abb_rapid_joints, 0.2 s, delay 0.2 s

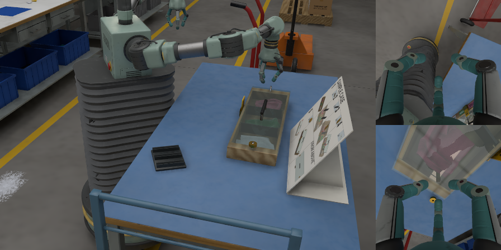R joints 106 37 -102 69 -115 113 24, 597 -297 128, 0 0 -100, -86 51 0, 44, tips 0 -30 146, 26 15 146, -26 15 146. L joints 123 62 -93 116 -115 135 20, 377 319 229, 0 0 -100, 97 24 0, 55, tips 0 36 146, 31 -17 147, -31 -17 146. Torso joints 266. Base. Camera -334 -1748 831, 31 81 -49, 94 -35 1
T_ROB_R: MoveAbsJ [105.7,37.1,-101.8,68.8,-114.8,113.0,24.1], vmax, fine, tool0;
T_ROB_R: g_MoveTo 44.2;
T_ROB_R: Set_thumb [0.0,-30.0,146.4];
T_ROB_R: Set_index [25.9,15.3,146.3];
T_ROB_R: Set_middle [-26.2,15.1,146.5];
T_ROB_L: MoveAbsJ [122.8,62.0,-92.9,115.8,-114.7,135.1,20.5], vmax, fine, tool0;
T_ROB_L: g_MoveTo 54.8;
T_ROB_L: Set_thumb [0.0,35.6,146.4];
T_ROB_L: Set_index [30.5,-17.5,146.8];
T_ROB_L: Set_middle [-30.9,-17.3,146.4];
Set_torso [266.1];
Set_base [0.0,0.0,0.0];

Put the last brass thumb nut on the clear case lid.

T_ROB_R: MoveAbsJ [102.8,30.0,-103.5,67.9,-111.3,106.5,-9.1], vmax, fine, tool0;
T_ROB_R: g_MoveTo 43.8;
T_ROB_R: Set_thumb [0.0,-30.1,146.4];
T_ROB_R: Set_index [26.0,15.4,146.3];
T_ROB_R: Set_middle [-26.3,15.0,146.4];
T_ROB_L: g_MoveTo 54.9;
T_ROB_L: Set_thumb [0.0,35.3,146.1];
T_ROB_L: Set_index [31.2,-18.0,146.0];
T_ROB_L: Set_middle [-31.0,-17.3,146.3];
Set_base [0.0,0.2,0.0];
